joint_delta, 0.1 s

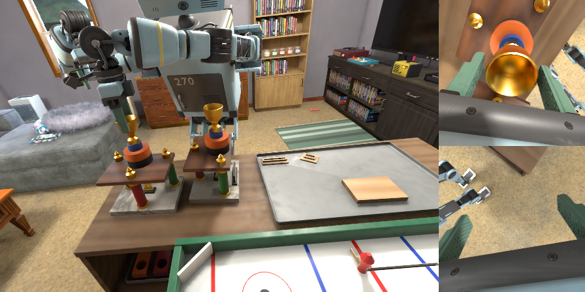R joints 98 61 -36 128 109 -111 8, 361 -266 1140, 12 23 -97, 88 -47 0, 110. L joints 123 -6 -86 48 95 -99 171, 575 -43 1073, 0 0 -100, -90 -44 0, 68. Torso joints 440. Base. Camera 1039 363 1301, -82 -25 -52, -23 97 -10

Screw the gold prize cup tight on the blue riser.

L500500500500500500500496 B500500500
